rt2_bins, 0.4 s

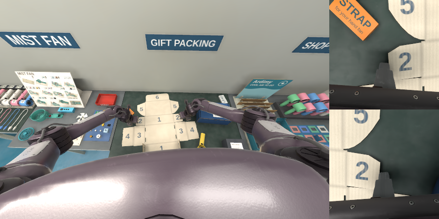R 495 -204 815, 18 7 -98, 17 -98 -4, 0. L 495 202 815, 18 -6 -98, -16 -99 3, 0. Base. Head -6 60. Camera 124 -6 1639, 49 -5 -87, -10 -99 0

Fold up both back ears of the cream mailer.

0 125 130 136 144 118 81 254 125 125 136 112 116 174 255 128 128 128 128 128
